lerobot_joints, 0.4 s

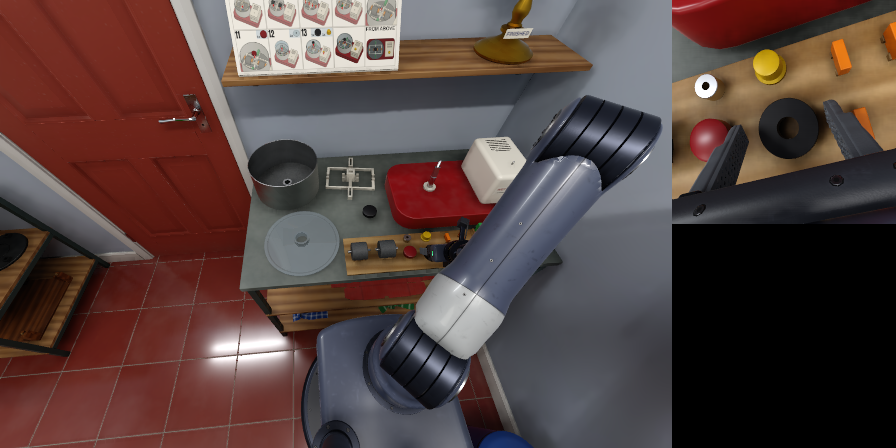R joints 47 51 118 118 27 18, 383 -217 40, 54 0 -84, -2 -100 -1, 73. Torso joints 539. Base. Camera 12 145 773, 57 -6 -82, -11 -99 0
{"j1.pos": 46.9, "j2.pos": 51.3, "j3.pos": 118.2, "j4.pos": 118.0, "j5.pos": 26.5, "j6.pos": 18.3, "grip.pos": 66, "t1.pos": 538.5, "forward.pos": 0.0, "left.pos": 0.0, "turn_left.pos": 0.0}

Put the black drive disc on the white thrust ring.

{"j1.pos": 47.1, "j2.pos": 54.4, "j3.pos": 117.4, "j4.pos": 121.7, "j5.pos": 27.7, "j6.pos": 14.1, "grip.pos": 66, "t1.pos": 538.6, "forward.pos": 0.0, "left.pos": 0.0, "turn_left.pos": 0.0}
